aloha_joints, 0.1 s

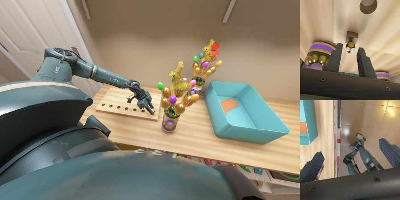R joints 154 57 -133 89 -59 106 -111, 409 -378 484, -1 0 -100, -70 -72 1, 110. L joints 89 69 -125 102 -73 31 -48, 433 292 79, 22 -44 -87, 90 43 1, 29. Torso joints 430. Base. Head 37 46. Camera 94 48 599, 56 42 -72, 60 -80 0
[1.562, 1.202, -2.181, 1.783, -1.278, 0.549, -0.830, 0.27, 2.690, 0.987, -2.314, 1.561, -1.034, 1.843, -1.945, 1.00, 0.430, 0.000, 0.000, 0.000, 0.647, 0.801]

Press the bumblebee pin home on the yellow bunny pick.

[1.530, 1.168, -2.177, 1.757, -1.272, 0.522, -0.836, 0.27, 2.690, 0.987, -2.314, 1.561, -1.034, 1.844, -1.945, 1.00, 0.430, 0.000, 0.000, 0.000, 0.646, 0.801]
